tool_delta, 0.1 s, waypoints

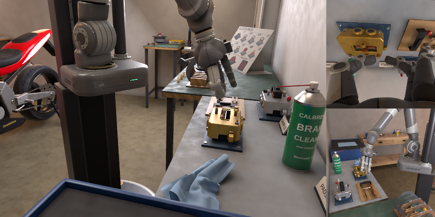R 191 242 758, 35 93 -10, 28 -1 96, 20, tips 0 -23 157, 30 108 170, 0 21 160, -30 105 172. Base. Camera 357, 0 36 93, 100 -1 0

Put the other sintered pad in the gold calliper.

R510606492499501500502t500500500i500514489m500501500r500519486 B501500500
